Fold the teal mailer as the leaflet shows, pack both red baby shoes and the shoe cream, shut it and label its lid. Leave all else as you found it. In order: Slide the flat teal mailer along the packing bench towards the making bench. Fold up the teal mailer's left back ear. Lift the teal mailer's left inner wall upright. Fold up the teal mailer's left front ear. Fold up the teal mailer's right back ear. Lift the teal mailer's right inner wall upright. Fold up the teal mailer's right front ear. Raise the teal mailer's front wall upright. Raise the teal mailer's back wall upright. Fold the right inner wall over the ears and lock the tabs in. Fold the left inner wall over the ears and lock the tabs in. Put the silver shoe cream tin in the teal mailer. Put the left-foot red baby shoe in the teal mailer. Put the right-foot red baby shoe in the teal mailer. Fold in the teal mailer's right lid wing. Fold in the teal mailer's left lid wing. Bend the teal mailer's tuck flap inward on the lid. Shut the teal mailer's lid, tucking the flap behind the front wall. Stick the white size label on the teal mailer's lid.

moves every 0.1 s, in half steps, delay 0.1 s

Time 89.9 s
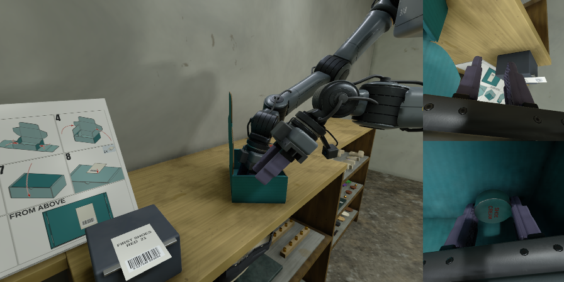C516 R523585402470595495517500401049e608494448 L524552358436577505493500400034e642512318

hold
hold
hold
hold
R500494500
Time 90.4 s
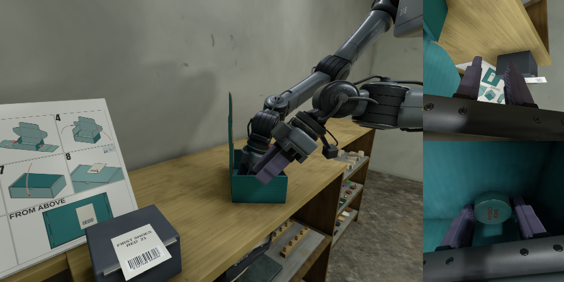C516 R523585402470595495517500401057e608495448 L524553358436577505493500400034e642513318

R504466499
R508432500e513516537
R510402502
R513388505500502498511
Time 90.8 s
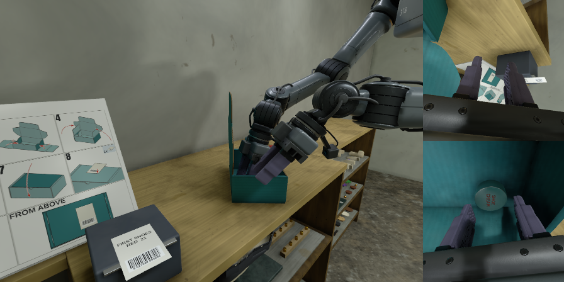C516 R524571402470595495517500401057e611498454 L524553358436577505493500400034e642512319

R533410531499512496500
R551444563497526495500
R567480594497536493500
R575502606496540491500
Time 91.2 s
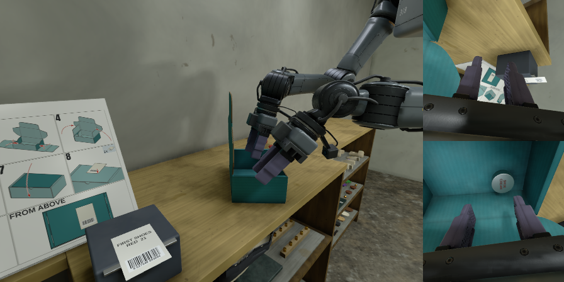C516 R533557411471596497504498400061e620504457 L524553358436577505492500400034e642512319

R579510607496542491500
R578512604498542491500
R575512606499540494500
R574512604499540494500
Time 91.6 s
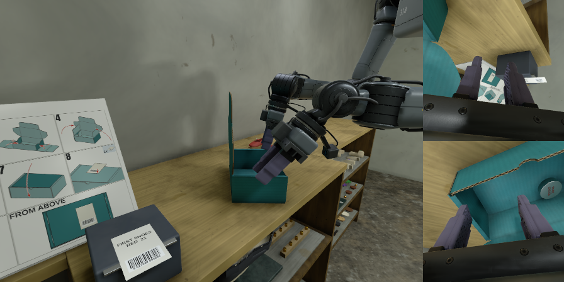C516 R550559435477597502473496404068e641514461 L524553358436577505493500400034e642512319

R576512604499542494500
R576510602501542494500
R576510604501540496500e569504503
R574510604501540496500e563502500
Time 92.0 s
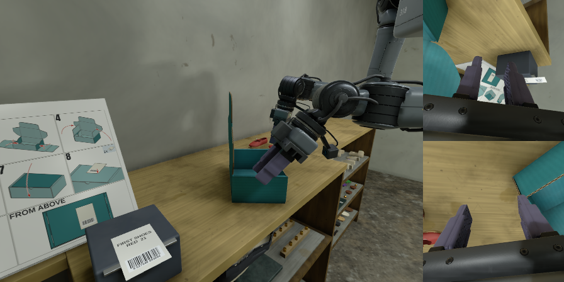C516 R569561461483598509441497419068e664517462 L524553358436577505493500400034e642512319

R574510602503540496500e563498502
R574510602503540496500
R572514603502542498500
R565522594502538498500
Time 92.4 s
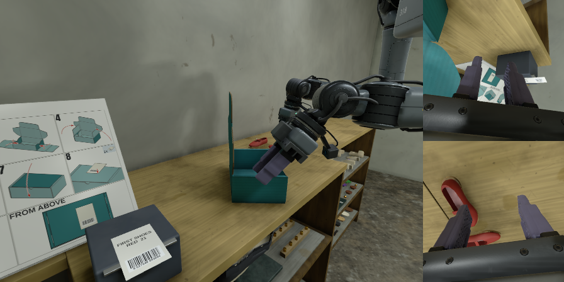C516 R583563481488598514421499438068e674516461 L524553358436577505493500400034e642512319

R539540564502522498500
R512554531502508500500
R500536512
hold
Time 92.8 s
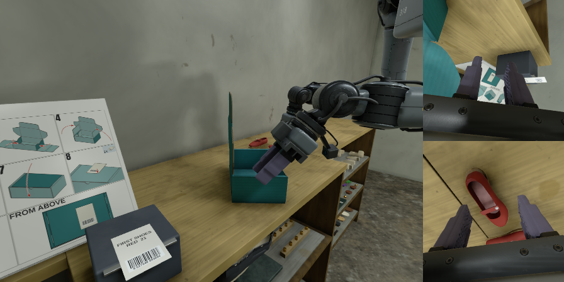C516 R590572493491598517413500451068e682515467 L524553358436577505493500400034e642512319

hold
hold
R509508508500474500500 L501500486
R515518515500452500500 L500500469
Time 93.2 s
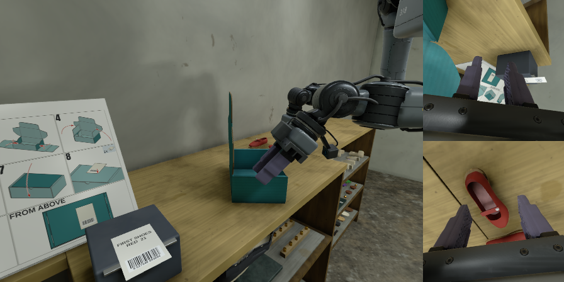C516 R591573494489598516417500444068e683514469 L524552357436577505493500400034e643512318

R511540514500464498500 L504502460
R498554512 L502500456
R494546511 L500498459
R497532506500500500495 L500500469
